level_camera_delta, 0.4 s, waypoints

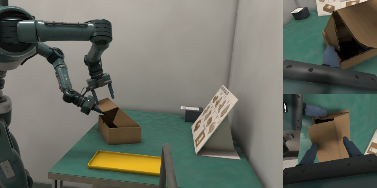R -164 309 1426, 32 94 13, 87 -35 35, 72. L -170 400 1509, 92 39 3, -12 34 -93, 0. Base. Camera 1251, 1 19 98, 100 -6 0

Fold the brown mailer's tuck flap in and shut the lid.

R509511503500504499500 L499508497500501502500 B500500500
